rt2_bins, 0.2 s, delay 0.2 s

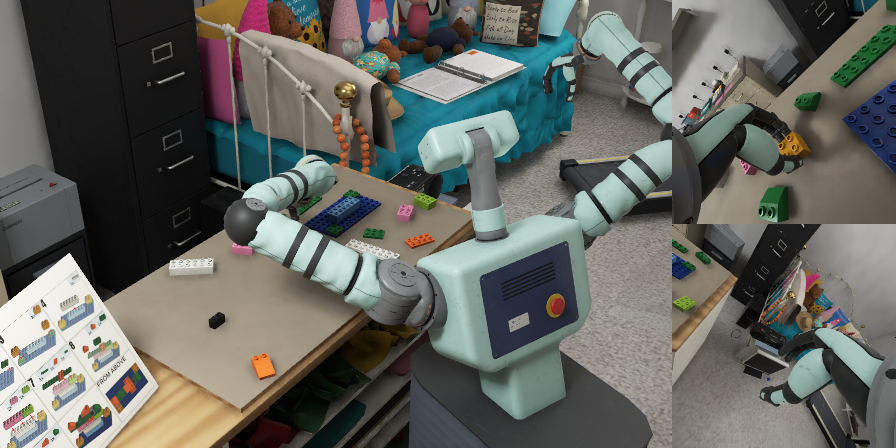R 392 -429 298, 0 0 -100, 100 0 0, 50, tips 13 8 104, 20 70 105, 5 71 105. L 587 218 37, 0 -1 -100, -89 -46 0, 27, tips 12 -19 104, 19 -59 105, 5 -59 105. Base. Camera -897 1015 1092, 72 -46 -53, -54 -84 -1

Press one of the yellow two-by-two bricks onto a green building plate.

0 128 128 128 128 128 128 98 128 128 128 128 128 128 128 128 128 137 100 139 129 128 125 217 128 128 128 128 128 128 128 128 128 128 128 128
